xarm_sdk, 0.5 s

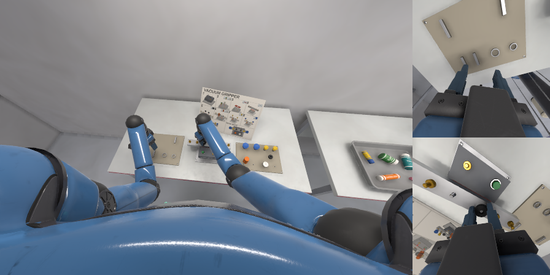R 526 67 115, 0 0 -100, -67 75 0, 28. L 457 384 142, 0 0 -100, -50 -87 0, 59. Base. Head 6 59. Camera 97 8 894, 51 5 -86, 10 -99 0
right.set_servo_cartesian([525.8, 67.0, 114.8, 180.0, 0.1, -138.2])
right.set_gripper_position(249)
left.set_servo_cartesian([457.4, 383.7, 142.5, -179.8, 0.0, -29.9])
left.set_gripper_position(533)
base.move(0.0, 0.0, 0.0)
head.move(5.9, 59.2)

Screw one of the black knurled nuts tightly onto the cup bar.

right.set_servo_cartesian([526.0, 67.1, 114.4, 180.0, 0.0, -137.2])
right.set_gripper_position(384)
left.set_servo_cartesian([457.6, 383.3, 142.6, -179.8, 0.0, -29.9])
